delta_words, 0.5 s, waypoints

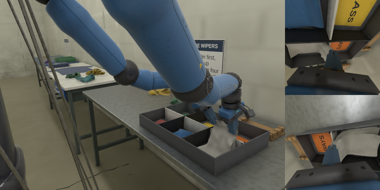R 353 397 769, 22 95 21, -82 30 -49, 3. L 307 397 865, 46 85 -24, 81 -30 50, 2. Base. Camera 512, -1 29 96, 100 5 0

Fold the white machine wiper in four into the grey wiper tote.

R right 17 down 2 away 7 tipaway 0 close 3 L right 16 down 3 away 8 tipleft 1 close 2 B500500500
